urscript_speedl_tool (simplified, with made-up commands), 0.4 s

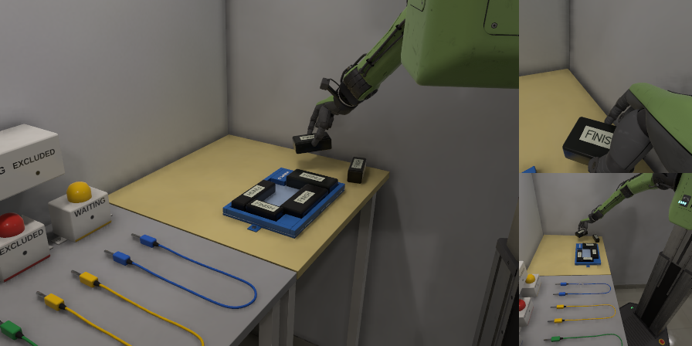R 147 457 1234, -38 93 -2, -10 -2 100, 36, tips 15 12 124, 15 80 125, 6 45 63, -10 43 56. Base. Camera 546, 0 42 91, 100 -1 0

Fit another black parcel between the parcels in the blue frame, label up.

speedl(in_tool([0.062, -0.092, 0.010, 0.39, -0.12, -0.57]), a=5)
rq_move(201)
set_thumb([0.000, 0.000, 0.000])
set_index([0.000, 0.000, 0.000])
set_middle([0.000, 0.000, 0.000])
set_ring([0.000, 0.000, 0.000])
set_base([0.000, 0.000, 0.000])
